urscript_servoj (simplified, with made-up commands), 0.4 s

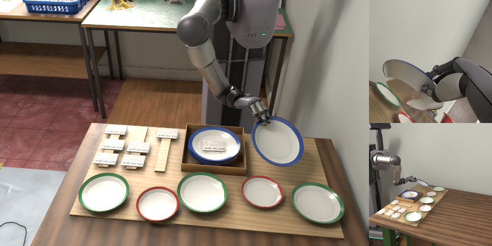R joints 103 26 14 129 -46 101 -32, 442 -63 134, 79 34 -51, 47 20 86, 0, tips 12 36 103, 20 46 105, 1 46 105, -8 36 47. Torso joints 742. Base. Camera 1228 -450 796, -77 13 -62, 16 99 1
servoj([1.7941, 0.4564, 0.2406, 2.2453, -0.8051, 1.7692, -0.5610])
rq_move(255)
set_thumb([0.012, 0.036, 0.103])
set_index([0.020, 0.046, 0.105])
set_middle([0.001, 0.046, 0.105])
set_ring([-0.008, 0.036, 0.047])
set_torso([0.742])
set_base([0.000, 0.000, 0.0000])

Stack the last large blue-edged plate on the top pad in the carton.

servoj([2.0726, 0.7207, -0.1748, 2.3723, -1.1607, 1.7160, -0.4542])
set_thumb([0.015, 0.054, 0.095])
set_index([0.017, 0.033, 0.100])
set_middle([0.004, 0.034, 0.098])
set_base([0.000, 0.000, 0.0001])
